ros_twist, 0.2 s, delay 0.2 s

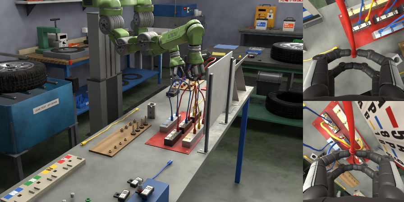R 660 -323 285, 3 4 -100, 81 -58 0, 9, tips 19 -13 131, 18 12 130, -18 4 130, -18 -7 130. L 483 -54 189, 35 -16 -92, -39 -92 1, 9, tips 18 13 131, 18 -12 130, -18 -5 131, -18 5 131. Base. Camera 1168 -1783 720, -43 84 -34, 89 46 1

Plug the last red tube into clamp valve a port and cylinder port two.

right_twist: {linear: {x: 0.000, y: -0.008, z: -0.002}, angular: {x: 0.00, y: 0.00, z: 0.00}}
right_gripper: {position: 0.000}
right_thumb: {thumb_x: 0.000, thumb_y: 0.000, thumb_z: 0.000}
right_index: {index_x: 0.000, index_y: 0.000, index_z: 0.000}
right_middle: {middle_x: 0.000, middle_y: 0.000, middle_z: 0.000}
right_ring: {ring_x: 0.000, ring_y: 0.000, ring_z: 0.000}
left_twist: {linear: {x: 0.000, y: -0.008, z: -0.001}, angular: {x: 0.00, y: 0.00, z: 0.00}}
left_gripper: {position: 0.000}
left_thumb: {thumb_x: 0.000, thumb_y: -0.005, thumb_z: -0.005}
left_index: {index_x: 0.000, index_y: 0.005, index_z: 0.000}
left_middle: {middle_x: 0.000, middle_y: 0.010, middle_z: -0.005}
left_ring: {ring_x: 0.000, ring_y: -0.005, ring_z: 0.000}
cmd_vel: {linear: {x: 0.001, y: 0.000}, angular: {z: 0.00}}
